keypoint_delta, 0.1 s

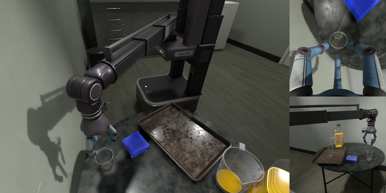R -160 471 333, 0 100 0, 72 0 -69, 53, tips 0 -34 146, 30 17 147, -30 17 147. Camera 1042, 1 60 80, 100 -1 0

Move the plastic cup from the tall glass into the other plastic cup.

R502500506494501497503500489t500494501i505503500m495503500
